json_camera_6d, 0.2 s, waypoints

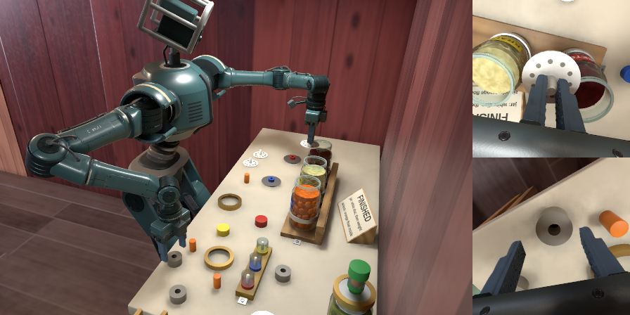R -183 270 1058, -1 88 47, 57 -38 73, 64. L 279 -70 1353, -2 88 47, 34 -43 83, 11. Base. Camera 791, 2 -88 -47
{"right": {"position": [-0.183, 0.270, 1.058], "rotation": [-0.819, -0.276, 0.503, 0.573, -0.378, 0.727], "gripper": 0.064}, "left": {"position": [0.279, -0.070, 1.353], "rotation": [-0.940, -0.179, 0.290, 0.340, -0.434, 0.834], "gripper": 0.011}, "base": [0.000, 0.000, 0.000]}

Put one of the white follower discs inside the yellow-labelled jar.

{"right": {"position": [-0.183, 0.270, 1.058], "rotation": [-0.819, -0.276, 0.503, 0.574, -0.379, 0.726], "gripper": 0.064}, "left": {"position": [0.282, -0.047, 1.306], "rotation": [-0.940, -0.175, 0.293, 0.341, -0.429, 0.837], "gripper": 0.010}, "base": [0.000, 0.000, 0.000]}
